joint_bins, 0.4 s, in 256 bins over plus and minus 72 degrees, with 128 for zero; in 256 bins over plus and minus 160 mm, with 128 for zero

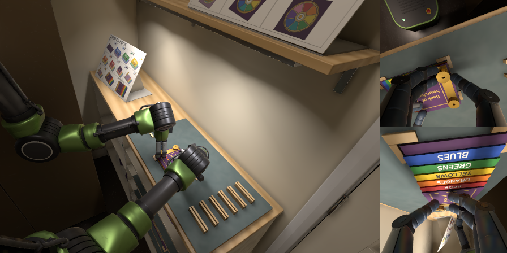R joints -24 12 82 -157 42 27, 561 116 936, -4 67 -74, -100 -6 1, 16, tips 0 -16 145, 12 16 146, -12 16 147. L joints -13 4 101 -40 -96 -105, 502 191 932, 1 -1 -100, 35 93 -1, 22, tips 0 21 145, 12 -18 146, -12 -18 146. Torso joints 735. Camera 263 -350 1527, 44 66 -61, 87 -48 11

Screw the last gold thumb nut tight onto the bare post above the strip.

128 128 128 128 128 128 33 128 128 128 128 128 129 128 128 128 128 131 124 127 115 144 33 128 125 128 128 130 129 128 130 129 128
